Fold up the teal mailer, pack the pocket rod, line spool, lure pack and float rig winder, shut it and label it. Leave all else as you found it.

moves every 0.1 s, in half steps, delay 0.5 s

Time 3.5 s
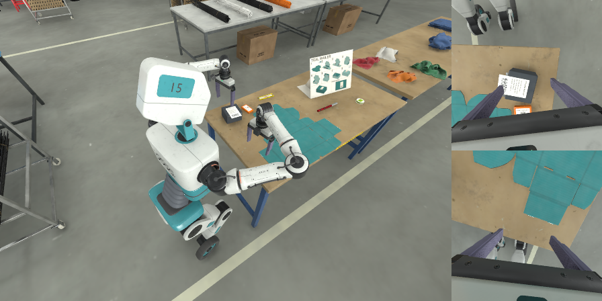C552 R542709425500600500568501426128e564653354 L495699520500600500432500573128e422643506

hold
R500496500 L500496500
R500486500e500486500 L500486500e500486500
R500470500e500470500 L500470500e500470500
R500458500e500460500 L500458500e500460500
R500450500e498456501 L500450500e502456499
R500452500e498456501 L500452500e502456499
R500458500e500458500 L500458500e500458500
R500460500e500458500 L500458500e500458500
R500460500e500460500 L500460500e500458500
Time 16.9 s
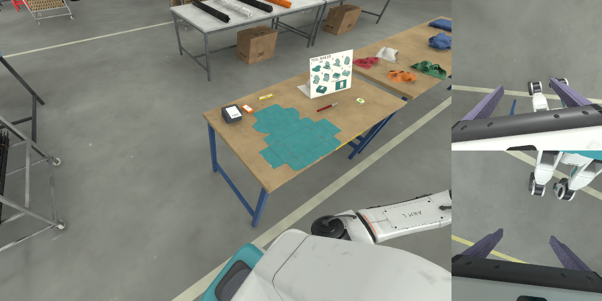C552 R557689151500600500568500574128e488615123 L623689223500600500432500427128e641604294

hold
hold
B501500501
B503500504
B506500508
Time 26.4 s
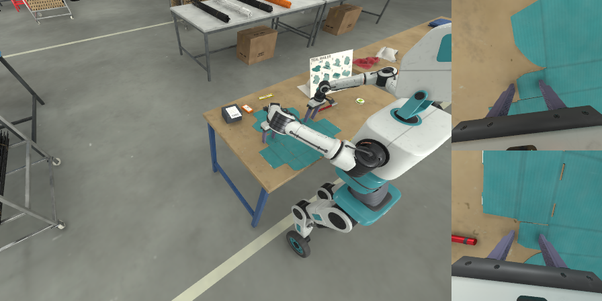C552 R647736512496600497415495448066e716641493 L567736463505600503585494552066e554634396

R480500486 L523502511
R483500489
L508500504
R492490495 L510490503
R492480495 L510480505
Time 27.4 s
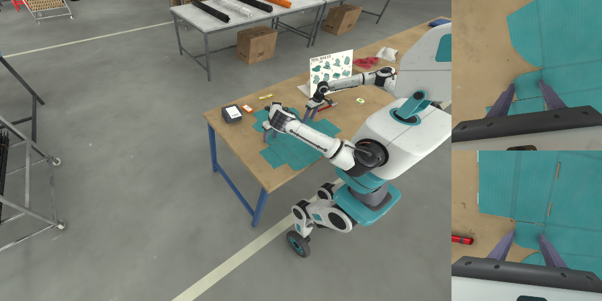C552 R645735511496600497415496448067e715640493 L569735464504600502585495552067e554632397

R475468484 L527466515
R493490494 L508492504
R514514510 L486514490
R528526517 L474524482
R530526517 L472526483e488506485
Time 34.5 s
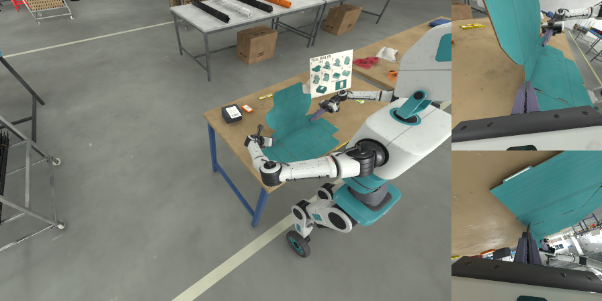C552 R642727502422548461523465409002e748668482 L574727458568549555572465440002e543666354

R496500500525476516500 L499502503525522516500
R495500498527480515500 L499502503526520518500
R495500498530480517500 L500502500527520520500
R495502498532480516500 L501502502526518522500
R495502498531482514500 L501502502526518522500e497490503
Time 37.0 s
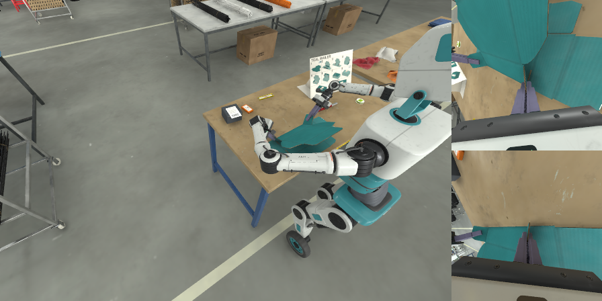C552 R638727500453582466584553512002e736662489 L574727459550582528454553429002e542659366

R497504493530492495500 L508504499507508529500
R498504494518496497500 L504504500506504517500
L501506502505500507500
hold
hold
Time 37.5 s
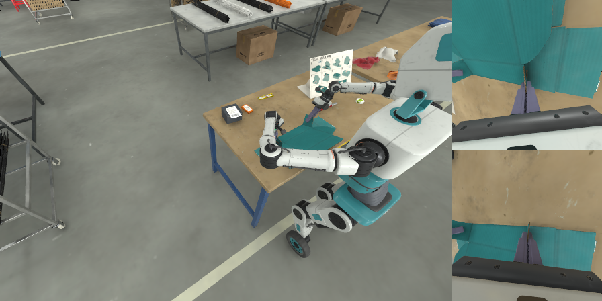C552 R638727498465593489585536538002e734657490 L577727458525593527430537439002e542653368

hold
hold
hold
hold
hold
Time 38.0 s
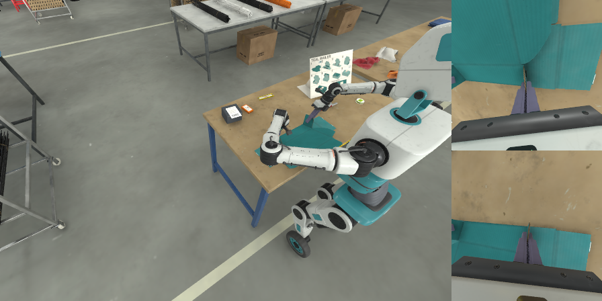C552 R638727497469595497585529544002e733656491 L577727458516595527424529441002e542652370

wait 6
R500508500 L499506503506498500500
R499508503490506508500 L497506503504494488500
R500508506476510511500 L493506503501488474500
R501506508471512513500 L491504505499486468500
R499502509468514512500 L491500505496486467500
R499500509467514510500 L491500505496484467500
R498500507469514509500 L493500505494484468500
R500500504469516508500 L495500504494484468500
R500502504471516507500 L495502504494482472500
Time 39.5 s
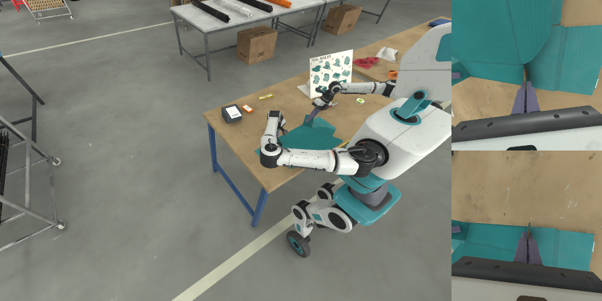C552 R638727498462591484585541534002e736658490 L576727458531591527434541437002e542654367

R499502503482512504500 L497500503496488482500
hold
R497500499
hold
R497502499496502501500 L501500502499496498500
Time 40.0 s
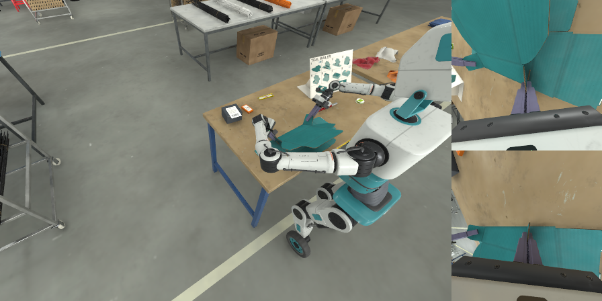C552 R639727500451580464584554508002e736663488 L574727459554579529458555428002e543660366

R498502501486508503500 L499502503497490486500
R499502503474516505500 L497502503495482474500
R500502504469520508500 L497502503493478471500
R499500503470522505500 L497500503491478471500
R498500501472522504500 L497502503492476473500
R498502501470524505500 L498502501490476474500
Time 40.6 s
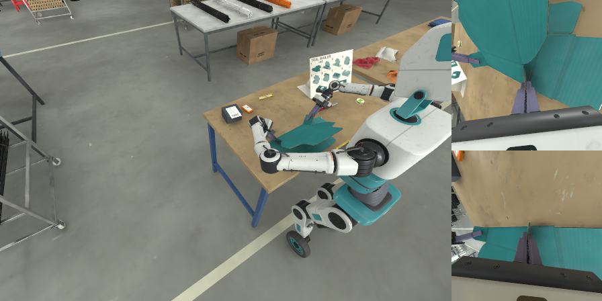C552 R639727500450577461583556503002e736664488 L574727459557577529462556426002e543661366

R496502501469524503500 L499502503488476473500
R497502503470522499500e499508498 L498502505486476473500
R495500504470520494500 L498502505482480475500
R495498504469518490500 L498500505478482476500
R495500504468516489500 L498500507474482478500
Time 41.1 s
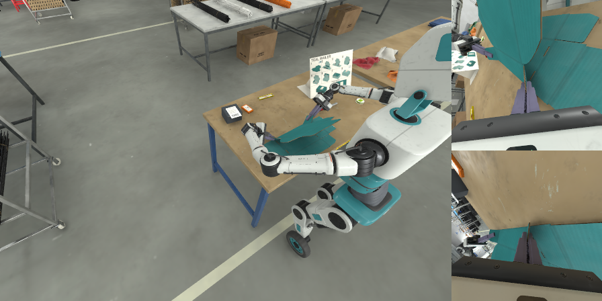C552 R639727502437562453577557472002e737670485 L572728459570561537493557418002e544667364

R493500505467516487500 L498502507474484478500
R493500505469516486500 L498502507473484478500
R495498504469516486500 L498500507473482478500e501496515
R493500503470518483500 L498500507471482481500
R493500503470518483500 L498500507471484481500
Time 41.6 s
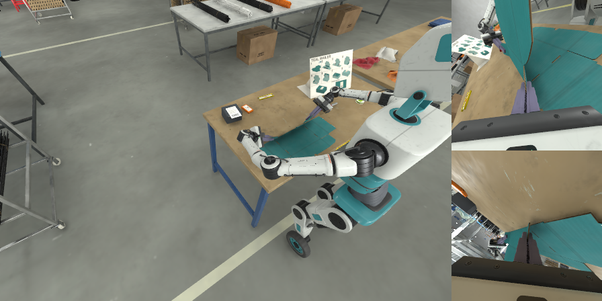C552 R639728503430550448571542444002e735672485 L571727459576549542521542412002e546670366

R495502504471516481500 L500502506470484482500
R494500502474514482500 L500502506472484483500
R494500502485510489500 L501502504481490490500
R496500500494504496500 L503500503
R497500499
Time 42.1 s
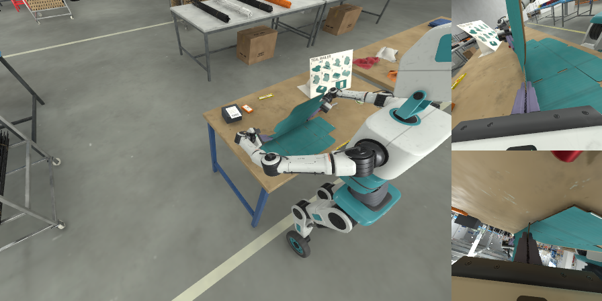C552 R638728505428543446565513425002e730673486 L570727461580543543541513410002e547671370

hold
hold
R497500497499500498532 L503500501498500501532
hold
hold
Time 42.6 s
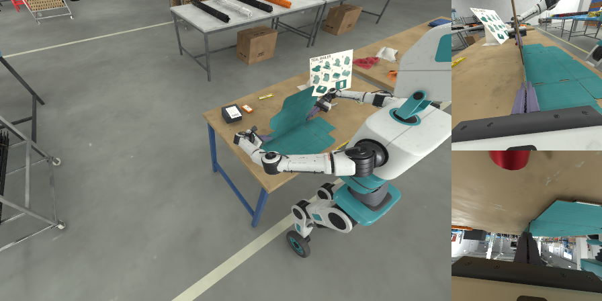C552 R638728505427542445558495419002e729674486 L569728462580541543549495413002e548671371

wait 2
L500500500
R519488512507502495500 L483490489498498507500
R552468532517506487500 L452470469496496518500
R568452534521510481500 L440456450493494526500
R563448513518512480500 L456454440489494528500
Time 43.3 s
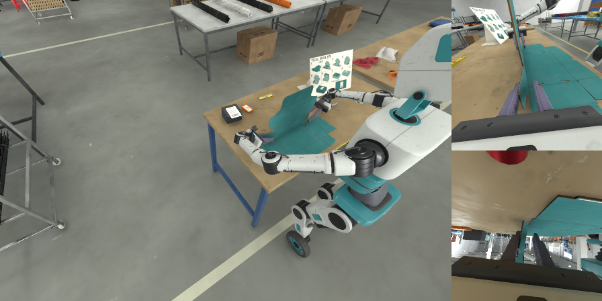C552 R637728505428542445558495419034e729673486 L570728462580542543549495413034e548671371

R542450482514516482500 L489460438488496526500
R520452450511520483500 L525466437486500525500
R496460433508522482500 L554478439486500525500
R474476431506522481500e532462488 L571490450486500525500
R453494437505524479500e493470509 L581502461483502523500
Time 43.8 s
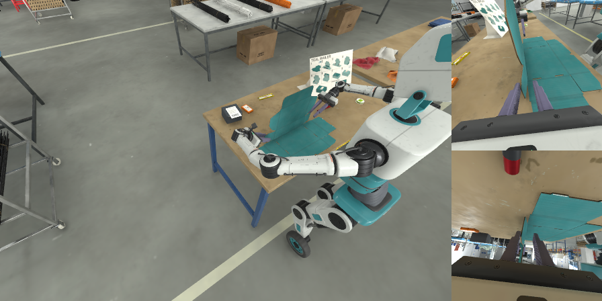C552 R650719510430557457552499415034e746663485 L560720452570557543553499415034e541660357

R433512446505524474500e455486528 L589510471483502523500
R422520450505524473500e426492541 L593514476483502523500
R418522452507524472500e402490546 L594514477483500523500
R418524452507526472500 L591516476483500523500
R418522452507526474500 L591516474483500523500
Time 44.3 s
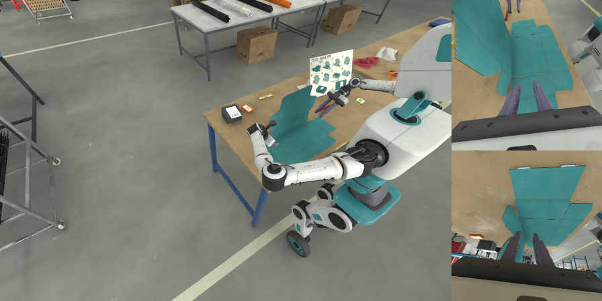C552 R647711494435573477532499405034e759651481 L574715437552578535554501416034e540649340

R435518463507522478500 L591516476483500523500e503492599
R468508482 L591514476483500523500
L593512476484500525500
L593512476484498525500
L591512476483498523500
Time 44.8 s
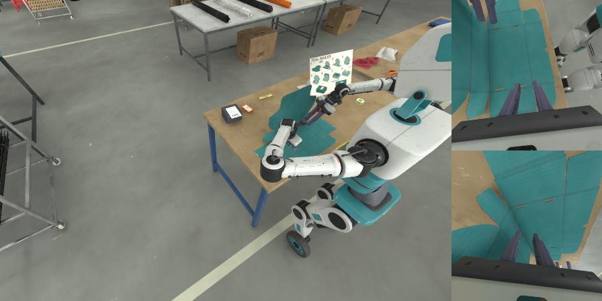C552 R624717480454588495510499400034e730649492 L600719431532592521554500416034e539647353

L591514476483500523500
L574510481486500520500
L539504490
L509500495498500501500
hold
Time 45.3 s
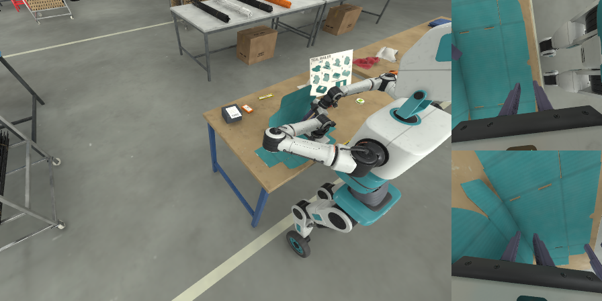C552 R620718478458591498505500400034e722649493 L625723424509599506554500416034e550647391

hold
hold
R494536496 L498516501500500500466
R487570494499502498500 L496532500
R487574494 L494538500500502500500e499514496
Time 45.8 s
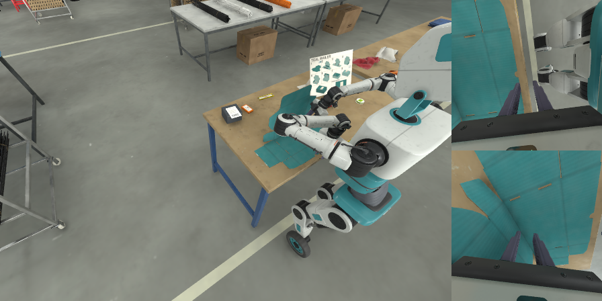C552 R620718478457590498505500400034e722649493 L635724421500600500554500416034e562648406

R492558495 L494536500
R499542496 L496528501
R502530499 L496524501
R503526501 L497520503
R507536502 L496518506
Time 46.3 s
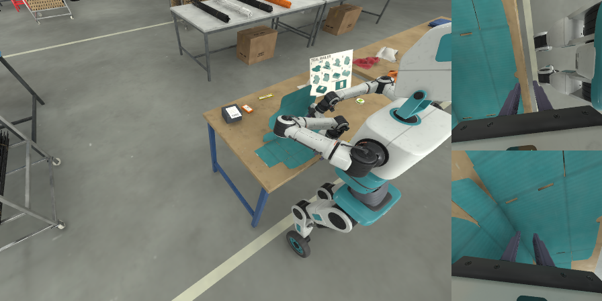C552 R618729477458591498504500400034e719655492 L634730421500600500554500416019e562650406

R509538501 L493512511
L489504517
L486502525
L487502522
L491502516
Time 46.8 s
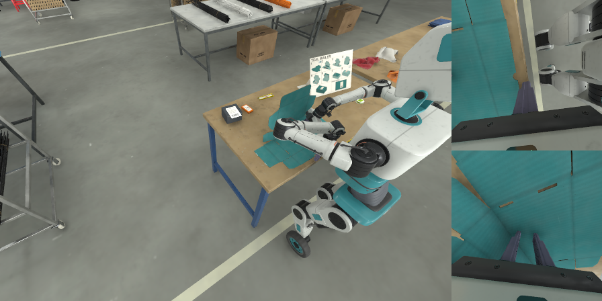C552 R617734477456590498504500400034e719658492 L634736422500600500553500415000e562654405

L490500514
L490492514
L490482514
R500504500500500500500 L502506499499500498500
hold
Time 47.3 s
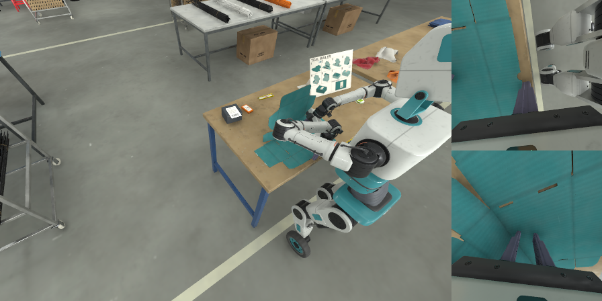C552 R617734477456590498504500400034e719658492 L632736424501600499553499415000e561653404

hold
hold
hold
R502512499499500496500 L499504498503502501500
R502520499 L499504496503502503500
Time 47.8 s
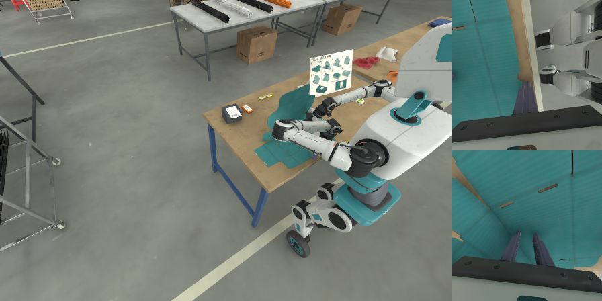C552 R617734477455589498504500400034e720658492 L632736425501600498553498415000e561653404

R504528499500500496500
R504534499500500494500
R504536499 L493504505
L490502512
L488502513
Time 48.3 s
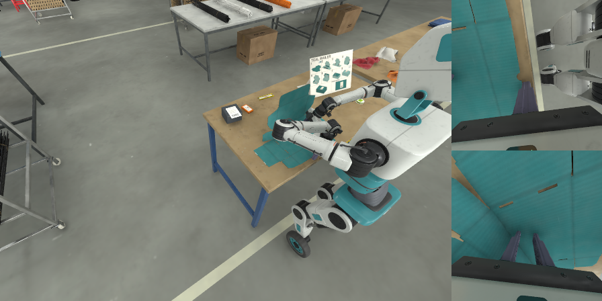C552 R617734477456590498504500400034e719658492 L632736425500600500552500415000e561653404

L490500512
L490492512
L492482512
L492476512
L492472514
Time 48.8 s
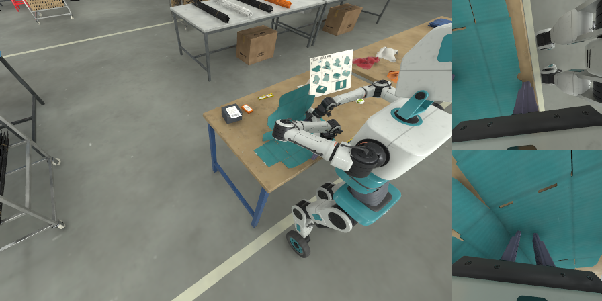C552 R617734477457590499504500400034e718658492 L631736425500600499552499415000e561653404

L489468517
L489462521504500499500
L486458526507500495500
L486464525509500495500
L501488502504500499500
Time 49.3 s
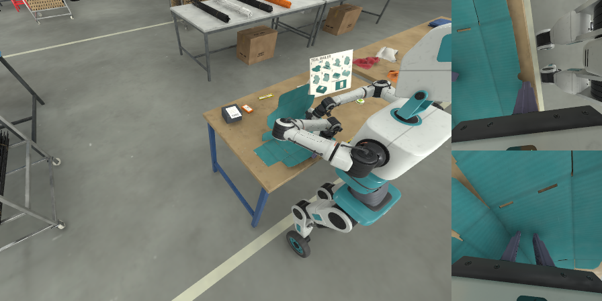C552 R617734478456590499503500400034e718658492 L630732426500600499552499415000e560651403

L516514475500500504500
L520530469498500507500
L516538475
L507544489499500503500
L499544498
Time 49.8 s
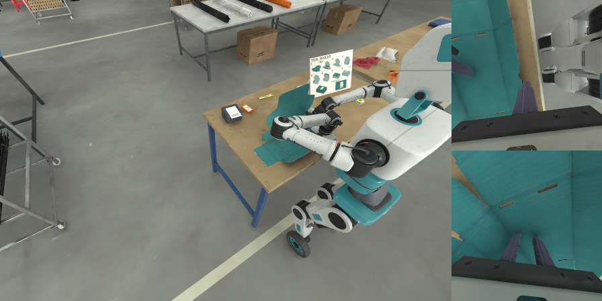C552 R617734478456590499503500400034e718658492 L629724428503600501552499415000e557647401

L499528503
Le501498502
L498502501
hold
hold
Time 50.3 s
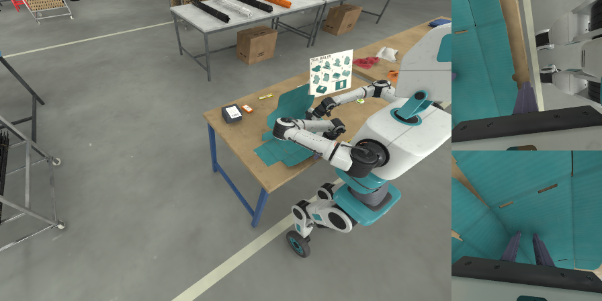C552 R617734478456590499503500400034e718658492 L632735423499600500553501415000e561653404

hold
hold
hold
L498502505
hold
L497500503
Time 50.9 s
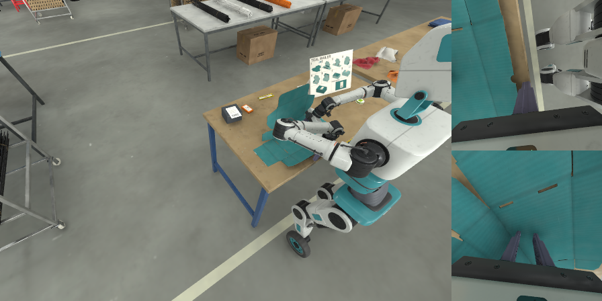C552 R617734478456590499503500400034e718658492 L632736423499600500553501415000e561653405

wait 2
L490502512499502498500
L481498522
L481480522499500498500
L488462519
L483456528504500494500
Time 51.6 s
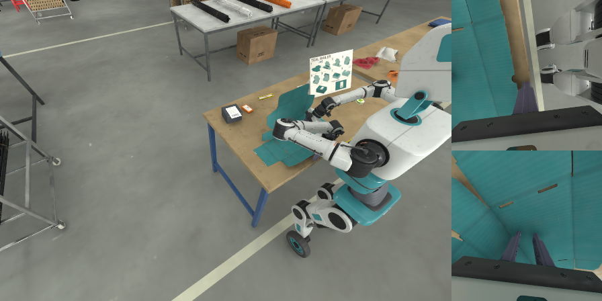C552 R617734478456590499503500400034e718658492 L632736423499600500553501415000e561653404

L477456536510500486500
L470458550513500482500
L463462561516500479500
L457478572517498477500
L454498575517498477500
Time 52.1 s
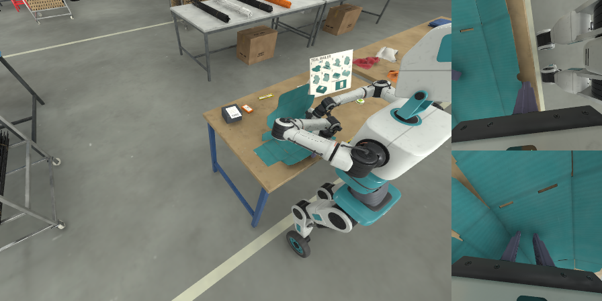C552 R617734478456590499503500400034e718658492 L629730427501600500552499414000e558648401

L456516570515500477500
L460530564514500480500
L464548556508500488500e497524486
L470558545
L482544526
